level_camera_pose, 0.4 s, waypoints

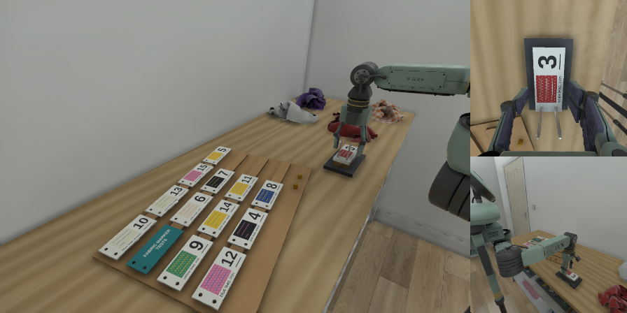R 393 405 787, 1 100 0, 79 -1 -62, 68. Base. Camera 479, 0 49 87, 100 0 0
R598601447501600500579499438068 B500500500

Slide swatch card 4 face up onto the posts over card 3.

R592581441501600500579499439068
